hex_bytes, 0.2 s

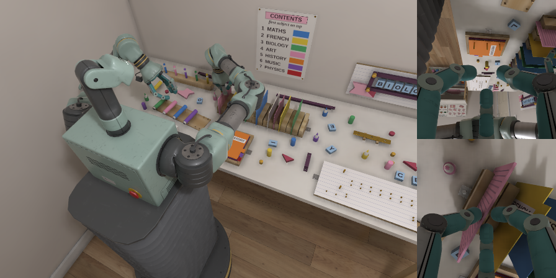R -10 878 1030, 11 97 21, 89 -1 -46, 14, tips 0 -15 146, 13 7 146, -13 7 146. L -234 724 859, 54 82 -21, -6 29 96, 29, tips 0 23 147, 19 -11 147, -20 -11 147. Base. Camera 996, -8 77 63, 99 10 0

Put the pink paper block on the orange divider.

7F9800809800800800E698008008008008008008008008008038027FE800800800CA4800800800800800800800800800800800800
